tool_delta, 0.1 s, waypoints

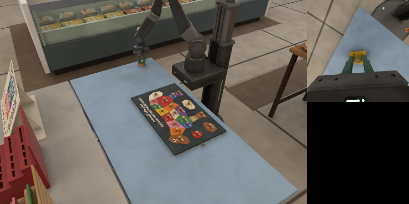R -96 920 1570, 0 100 0, 92 0 -39, 28. Base. Camera 945, -1 64 77, 100 1 0

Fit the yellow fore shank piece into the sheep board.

R500500499500500500472 B500499500
